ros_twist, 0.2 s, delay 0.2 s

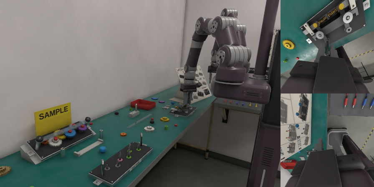R 238 -452 177, 0 0 -100, -98 -18 0, 31. L 318 -86 86, 0 0 -100, -68 -73 0, 19. Base. Camera -49 1174 450, 48 -84 -24, -86 -51 4

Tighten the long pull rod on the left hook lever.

right_twist: {linear: {x: 0.000, y: 0.000, z: 0.000}, angular: {x: 0.00, y: 0.00, z: 0.00}}
right_gripper: {position: 0.031}
left_twist: {linear: {x: 0.000, y: -0.001, z: -0.003}, angular: {x: 0.01, y: 0.01, z: 0.01}}
left_gripper: {position: 0.000}
cmd_vel: {linear: {x: 0.000, y: 0.000}, angular: {z: 0.00}}
